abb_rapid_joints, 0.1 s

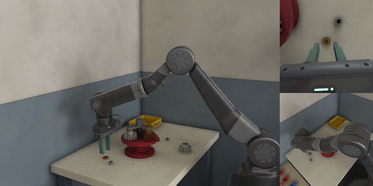R joints -11 50 61 0 69 18, 681 48 842, 1 0 -100, 12 99 0, 36. Torso joints 349. Base. Camera 103 1085 1347, 36 -91 -21, -93 -37 -1
MoveAbsJ [-10.5,50.2,60.9,-0.3,68.6,17.7], vmax, fine, tool0;
g_MoveTo 36.3;
Set_torso [348.6];
Set_base [0.0,0.0,0.0];

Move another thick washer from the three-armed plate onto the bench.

MoveAbsJ [-10.4,47.2,58.1,-0.3,74.4,17.6], vmax, fine, tool0;
